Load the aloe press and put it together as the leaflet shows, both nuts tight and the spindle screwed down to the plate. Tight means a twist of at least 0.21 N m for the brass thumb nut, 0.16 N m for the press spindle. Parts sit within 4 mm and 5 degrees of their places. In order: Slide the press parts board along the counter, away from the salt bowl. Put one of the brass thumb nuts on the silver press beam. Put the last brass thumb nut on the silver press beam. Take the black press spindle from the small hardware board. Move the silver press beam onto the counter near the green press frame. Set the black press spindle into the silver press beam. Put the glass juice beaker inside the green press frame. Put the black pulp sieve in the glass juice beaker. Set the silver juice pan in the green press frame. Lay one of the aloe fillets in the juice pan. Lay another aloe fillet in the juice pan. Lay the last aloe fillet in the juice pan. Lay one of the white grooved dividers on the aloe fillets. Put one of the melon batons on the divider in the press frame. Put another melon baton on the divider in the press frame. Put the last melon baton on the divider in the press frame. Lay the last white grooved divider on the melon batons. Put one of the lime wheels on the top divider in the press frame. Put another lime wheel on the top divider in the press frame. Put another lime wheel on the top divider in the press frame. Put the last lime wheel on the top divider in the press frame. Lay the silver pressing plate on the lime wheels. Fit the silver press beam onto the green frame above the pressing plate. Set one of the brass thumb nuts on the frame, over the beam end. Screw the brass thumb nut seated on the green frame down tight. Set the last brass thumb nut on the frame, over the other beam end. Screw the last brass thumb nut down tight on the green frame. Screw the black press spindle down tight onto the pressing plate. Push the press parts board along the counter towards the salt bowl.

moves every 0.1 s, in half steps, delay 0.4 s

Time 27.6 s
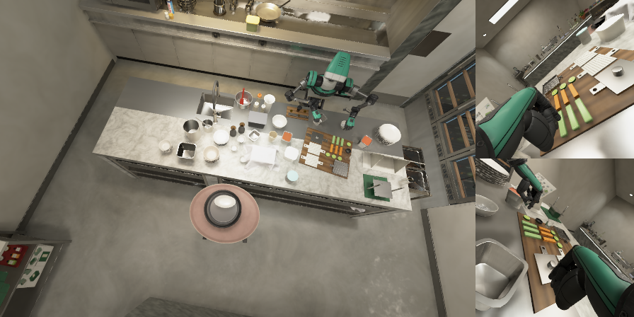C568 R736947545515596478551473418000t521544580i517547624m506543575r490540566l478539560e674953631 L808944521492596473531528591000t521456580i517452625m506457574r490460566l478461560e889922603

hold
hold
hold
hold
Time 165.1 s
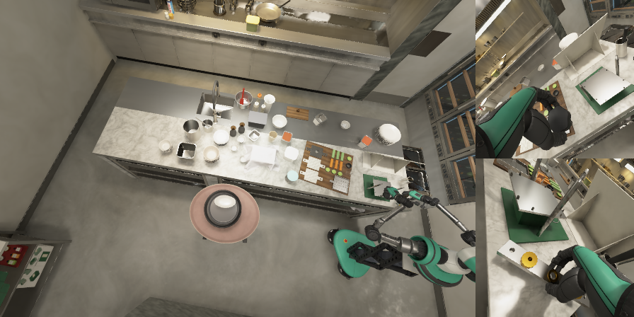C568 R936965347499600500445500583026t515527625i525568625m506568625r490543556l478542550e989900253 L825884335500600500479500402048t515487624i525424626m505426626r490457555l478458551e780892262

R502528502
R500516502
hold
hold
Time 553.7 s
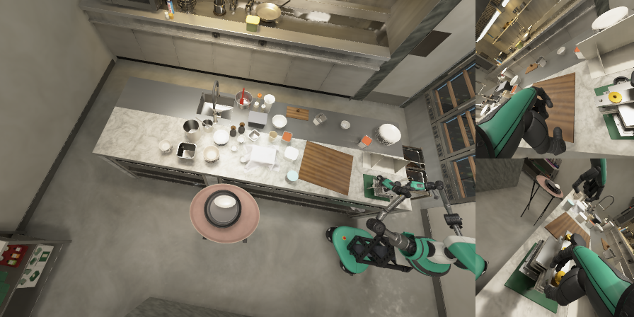C568 R905921354498600500401498517036t515522624i524572625m507575625r490540565l479539559e971907289 L830897356500600500522500402027t516482606i517424607m506457574r490460566l479461559e779877274

R467498512i499497500m500500501
R461498477i500499500m500502500
R465496450i500501500
R481500436500500500500i500501500
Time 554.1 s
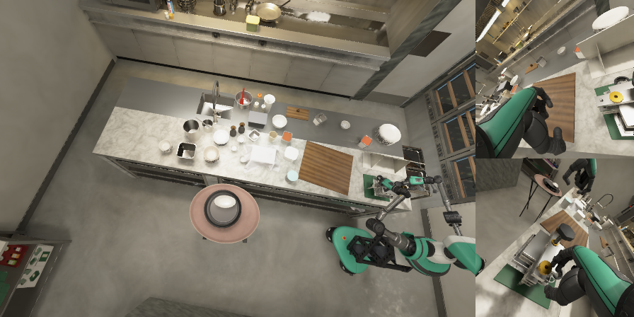C568 R906921367498600499401498517035t515522624i524573625m506571625r490540566l478539559e963899292 L829897357500600500522500402027t516482606i517424607m506457574r490460566l479461559e779877274

R499500434
R513500446t508508500e548528483
R528498470t505507500
R537500505t501502500
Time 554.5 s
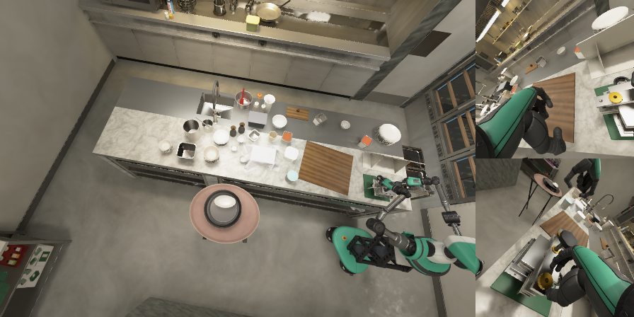C568 R900921362499600500402499517040t509517624i524572625m506572625r490540566l478539559e961900293 L829897357500600500522500402027t516482606i517424607m506457574r490460566l479461559e779877274

R539502535t499500500
R528502559
R513500571t499499500m499495499
R498500563m499491499
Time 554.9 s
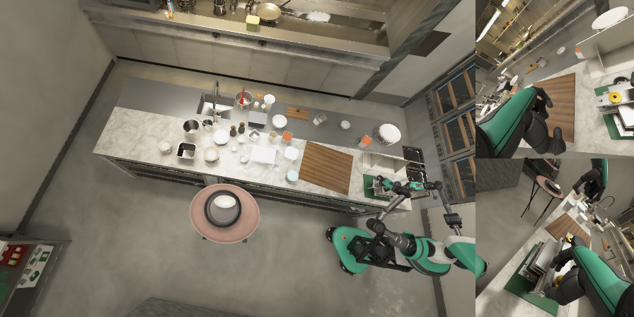C568 R902921353498600500401498517035t516522624i524572625m506572625r490540566l478539559e970907289 L830897357500600500522500402027t516482606i517424607m506457574r490460566l479461559e779877274

R482500545i499492499m500497500
R467498510i500497500
R459498479m500501500
R465496452i500501500
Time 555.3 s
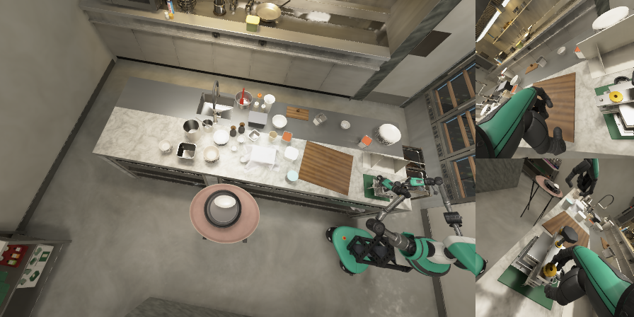C568 R906921362498600499401498516039t515522624i525578626m506574625r490540566l478539559e966901292 L829897356500600500522500402027t516482606i517424607m506457574r490460566l479461559e779877274

R481498436
R501500433
R514500442t509507500
R528498470t506508500
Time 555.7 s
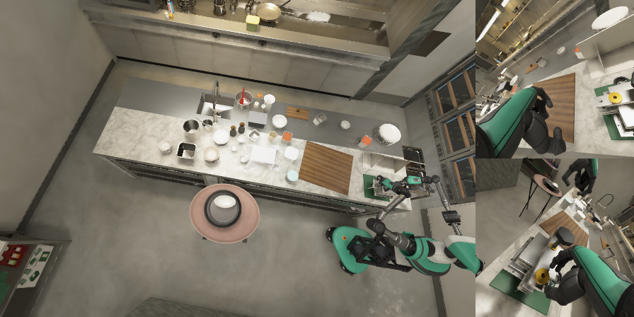C568 R901921366498600499401498517034t515522624i524571625m506571625r490540566l478539559e959898293 L830897357500600500522500402027t516482606i517424607m506457574r490460566l479461559e779877274

R537498503t501502500
R535500536
R528502559
R513502569t499499500m499495499
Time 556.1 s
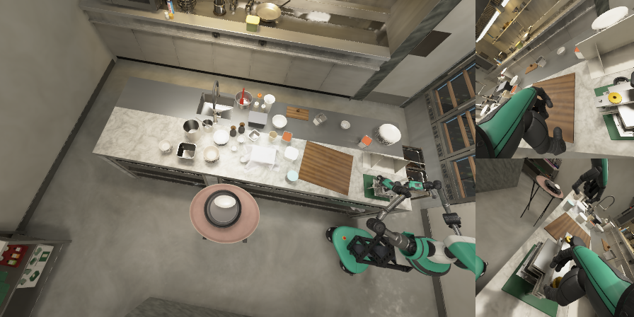C568 R901921354498600500401498517036t515521624i524572625m506572625r490540566l478539559e968906290 L830897357500600500522500402027t516482606i517424607m506457574r490460566l479461559e779877274

R499502567m499492498
R481500543i498492499
R465498513i499497500m500499500
R461498479m500501500
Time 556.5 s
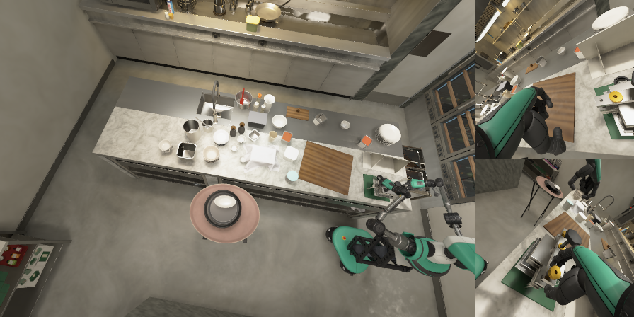C568 R906921360498600499401498516039t516522624i525577626m507576626r490540566l478539559e968904290 L829897356500600500522500402027t516482606i517424607m506457574r490460566l479461559e779877274

R465498450i500501500e529532492
R483500436m500501500
R499500432
R515500446t510508500
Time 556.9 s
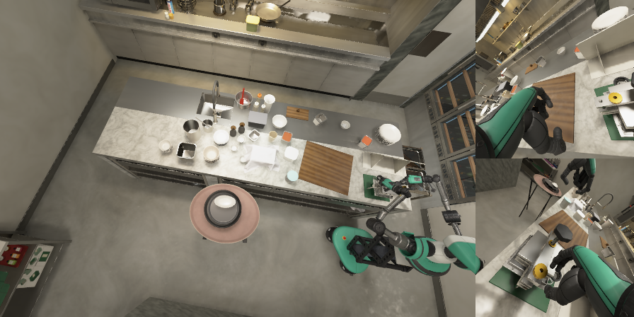C568 R902921367498600499401498517034t515522624i523571625m506571625r490540566l478539559e958897293 L830897357500600500522500402027t516482606i517424607m506457574r490460566l479461559e779877274

R528498470
R537498505t501502500
R537500535t499500500
R526500557
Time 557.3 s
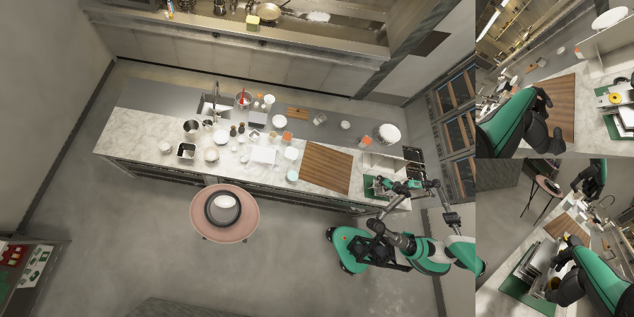C568 R900921356498600500401498517038t513519625i523572625m506572625r490540566l478539559e966904291 L830897357500600500522500402027t516482606i517424607m506457574r490460566l479461559e779877274

R515500571t499499500m499495499
R498502563m499491499
R482500545i499493500m500497500
R465498511
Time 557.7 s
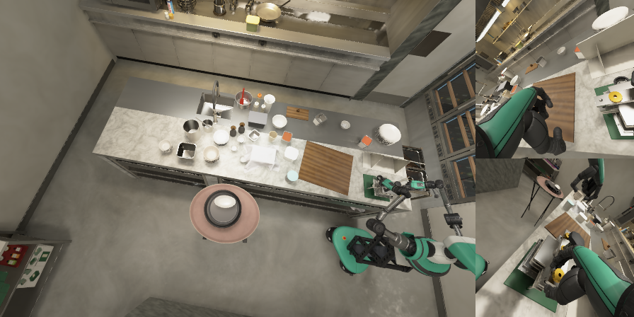C568 R905921356498600500401498516037t516523624i523572625m507577626r490540566l478539559e970906290 L829897356500600500522500402027t516482606i517424607m506457574r490460566l479461559e779877274

R459496481i500499500m500501500
R465498452
R481500436
R501500433
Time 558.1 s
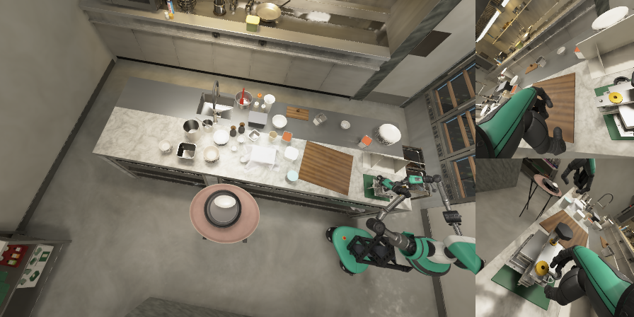C568 R904921368498600499401498517034t515522624i524572626m506571625r490540566l478539559e960897293 L830897357500600500522500402027t516482606i517424607m506457574r490460566l479461559e779877274

R514500442t510507500
R528498470t506508500
R539500503t501502500
R537500535
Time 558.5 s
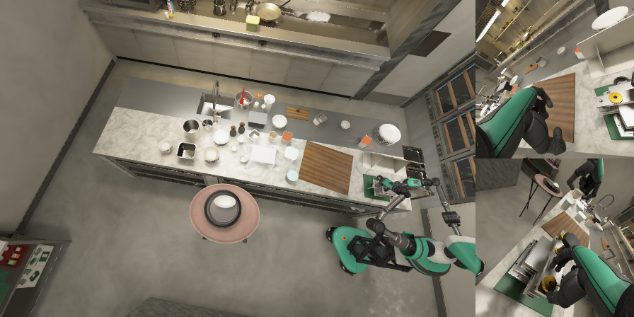C568 R899921361499600500401499517041t507515624i524571625m506572625r490540566l478539559e963902292 L829897357500600500522500402027t516482606i517424607m506457574r490460566l479461559e779877274

R528500559
R513502569
R499502567m499491498
R481500543i498493499m500497499
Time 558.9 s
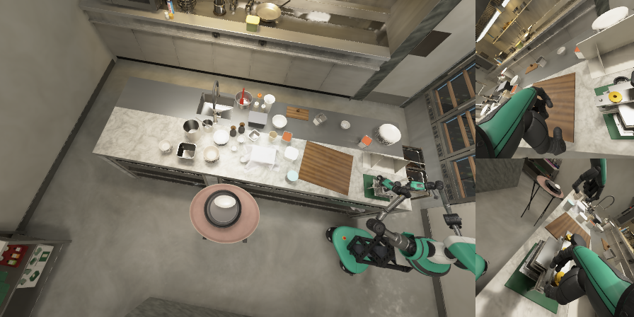C568 R905921354498600500401498517035t516523624i524571625m507574626r490540566l478539559e970907289 L829897356500600500522500402027t516482606i517424607m506457574r490460566l479461559e779877274

R465498513
R461498479m500501500
R465498452e529532492
R481498436
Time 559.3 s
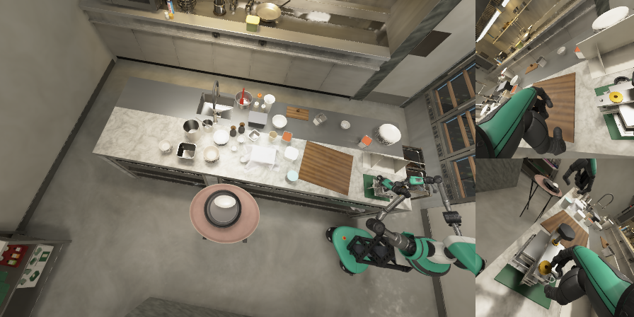C568 R906921365498600499401498517035t516522624i524574626m506572625r490540566l478539559e962899292 L829897357500600500522500402027t516482606i517424607m506457574r490460566l479461559e779877274

R499500432
R515498444t509507500
R528498468t505507499
R527498488t501502500
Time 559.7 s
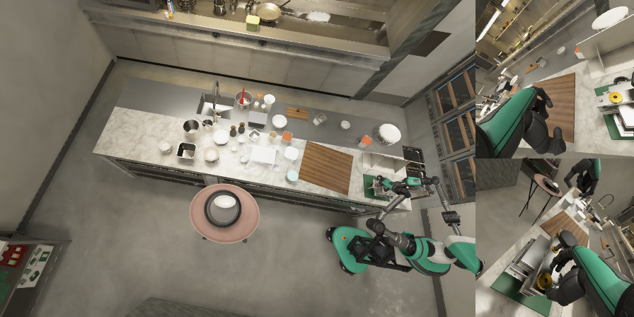C568 R900921362499600500401499517038t509518624i523571625m506572625r490540566l478539559e961900293 L829897357500600500522500402027t516482606i517424607m506457574r490460566l479461559e779877274

Rt499500500
Ri500501500
hold
hold
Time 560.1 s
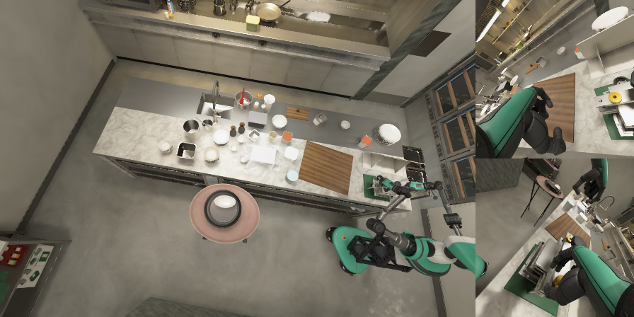C568 R902921353498600500401498517034t516522624i523571625m506572625r490540566l478539559e970907289 L830897357500600500522500402027t516482606i517424607m506457574r490460566l479461559e779877274

R515500522
R526500547
R523500568m500499500
R512500573m499492499
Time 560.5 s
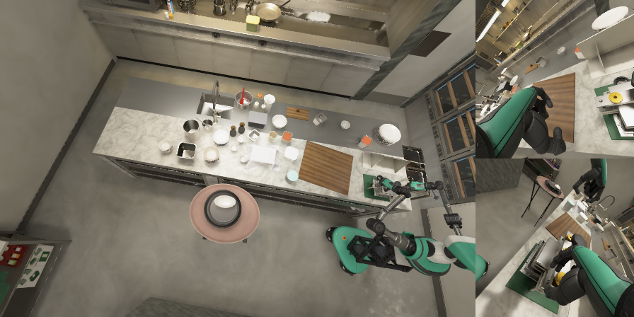C568 R904921353498600499401498517035t515522624i523572625m506572625r490540566l478539559e971907289 L830897357500600500522500402027t516482606i517424607m506457574r490460566l479461559e779877274

R496500561i499494500m499492499
R478500535i499493500m500498500
R464498501504500499500i500498500m500501500
R460496469
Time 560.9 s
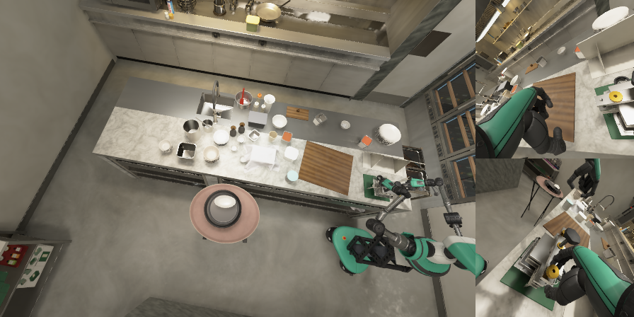C568 R906921360498600499401498516040t515522624i525577626m507577626r490540566l478539559e967903291 L829897356500600500522500402027t516482606i517424607m506457574r490460566l479461559e779877274

R471498445i500501500
R487500433
R506500437498500500500e552536483
R519500449t509507500
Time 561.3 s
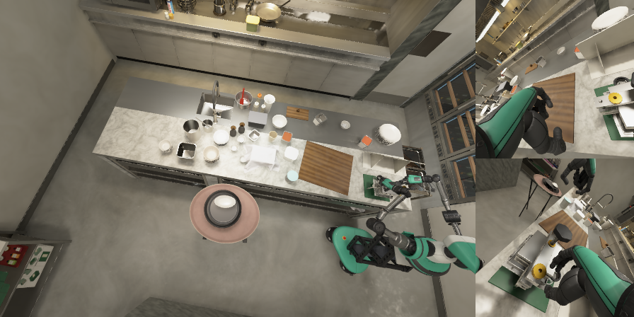C568 R902921367498600500401498517034t515522624i524571625m506571625r490540566l478539559e958897293 L830897357500600500522500402027t516482606i517424607m506457574r490460566l479461559e779877275

R532498482
R538500511t501501500
R534500544t499500500
R524502563
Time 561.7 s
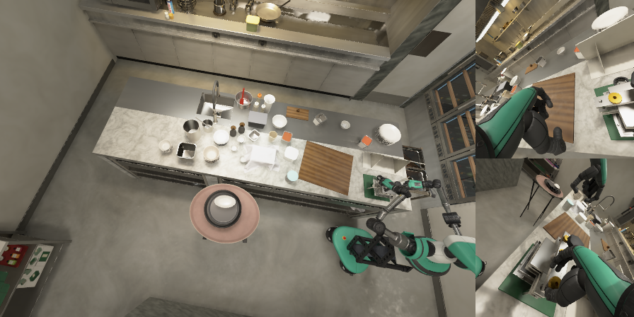C568 R901921356499600501401498517037t514520624i524572626m506572625r490540566l478539559e967905291 L830897357500600500522500402027t516482606i517424607m506457574r490460566l479461559e779877274

R509502571m499492499
R496502563i499494499m499492498
R476500533i499492499m500498500
R462498501i500498500
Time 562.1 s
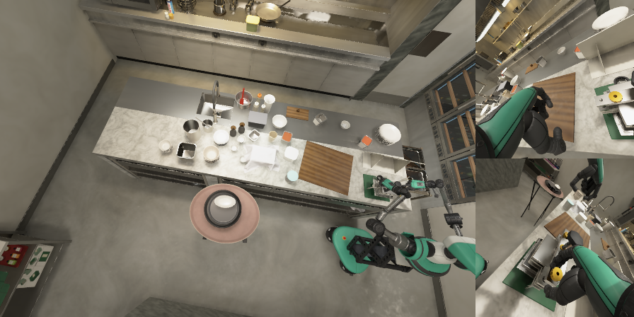C568 R906921358498600500401498516039t516522624i524574626m507579627r490540566l478539559e970905290 L829897356500600500522500402027t516482606i517424607m506457574r490460566l479461559e779877274

R460496469m500502500
R469496446i500501500m500501500
R489500435
R505500435
